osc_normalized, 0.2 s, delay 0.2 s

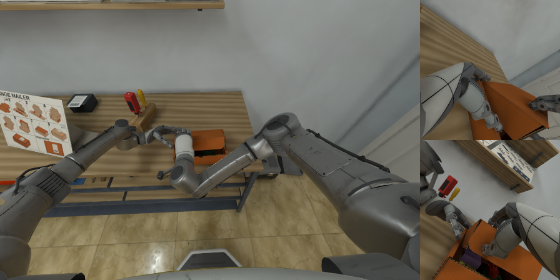R 593 91 944, 66 2 -75, 75 2 66, 40, tips 14 22 134, 25 78 135, 6 79 135, -11 78 131. L 673 139 890, -28 -94 -21, -95 25 17, 104, tips 9 10 133, 25 -111 135, 6 -114 135, -11 -115 131. Base. Head -3 50. Camera 133 -2 1506, 64 -3 -77, -5 -100 0

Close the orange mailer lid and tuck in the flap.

[-0.040, 0.001, -0.037, -0.002, 0.115, 0.001, 0.50, 0.000, 0.000, 0.000, 0.000, 0.000, 0.000, 0.000, -0.008, 0.001, 0.000, 0.000, 0.000, -0.001, 0.002, 0.000, 0.000, 0.000, 0.000, -1.00, 0.000, 0.000, 0.000, 0.000, 0.000, 0.000, 0.004, 0.010, 0.001, 0.000, 0.000, 0.000, 0.000, 0.000, 0.000, 0.000, 0.000]
